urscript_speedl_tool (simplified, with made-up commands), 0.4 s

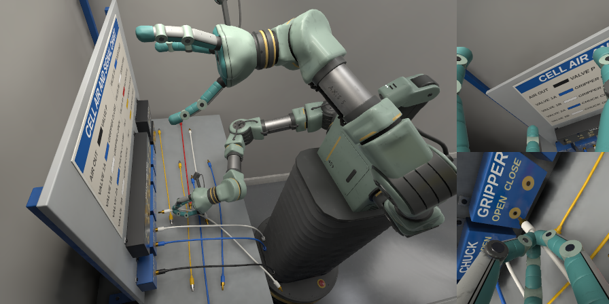R -131 803 432, -86 51 -6, 51 86 5, 0, tips 0 -2 146, 5 5 149, -6 5 149. L -89 196 351, -96 17 -20, -20 0 98, 142, tips 0 82 147, 71 -41 147, -71 -41 147. Base. Camera 1732, 6 74 67, 100 -8 0

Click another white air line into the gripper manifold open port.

right: speedl(in_tool([0.005, -0.009, 0.002, 0.06, 0.02, 0.01]), a=5)
right: rq_move(136)
right: set_thumb([0.000, 0.000, 0.000])
right: set_index([0.000, 0.000, 0.000])
right: set_middle([0.000, 0.000, 0.000])
left: speedl(in_tool([0.000, 0.000, 0.000, 0.00, 0.00, 0.00]), a=5)
left: rq_move(0)
left: set_thumb([0.000, 0.000, 0.000])
left: set_index([0.000, 0.000, 0.000])
left: set_middle([0.000, 0.000, 0.000])
set_base([0.000, 0.000, 0.000])
